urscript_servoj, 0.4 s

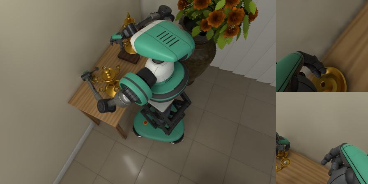R joints 91 36 -68 131 56 -92 79, 409 8 1107, 11 15 -98, 97 19 14, 40, tips 15 9 125, 15 84 126, 6 43 74, -10 40 66, -21 39 59. L joints 38 30 -33 70 42 -50 7, 613 234 750, -2 -10 -100, -98 18 0, 43, tips 15 -18 124, 24 -76 125, 6 -75 125, -10 -40 66, -22 -39 60. Torso joints 270. Base. Camera -317 461 2022, 36 -28 -89, -74 -67 -9
servoj([1.5953, 0.6261, -1.1918, 2.2791, 0.9850, -1.6083, 1.3741]) # right
rq_move(148) # right
set_thumb([0.015, 0.009, 0.125]) # right
set_index([0.015, 0.084, 0.126]) # right
set_middle([0.006, 0.043, 0.074]) # right
set_ring([-0.010, 0.040, 0.066]) # right
set_little([-0.021, 0.039, 0.059]) # right
servoj([0.6553, 0.5312, -0.5770, 1.2216, 0.7361, -0.8662, 0.1146]) # left
rq_move(142) # left
set_thumb([0.015, -0.018, 0.124]) # left
set_index([0.024, -0.076, 0.125]) # left
set_middle([0.006, -0.075, 0.125]) # left
set_ring([-0.010, -0.040, 0.066]) # left
set_little([-0.022, -0.039, 0.060]) # left
set_torso([0.270])
set_base([0.000, 0.000, 0.0000])

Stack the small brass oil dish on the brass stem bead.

rq_move(147) # right
set_middle([0.006, 0.044, 0.074]) # right
set_ring([-0.010, 0.040, 0.065]) # right
set_little([-0.021, 0.039, 0.060]) # right
servoj([0.6556, 0.5307, -0.5771, 1.2201, 0.7356, -0.8654, 0.1145]) # left
rq_move(178) # left
set_thumb([0.015, -0.026, 0.125]) # left
set_index([0.024, -0.069, 0.125]) # left
set_middle([0.006, -0.067, 0.125]) # left
set_ring([-0.011, -0.040, 0.066]) # left
set_little([-0.021, -0.039, 0.059]) # left
set_base([0.000, 0.000, 0.0001])
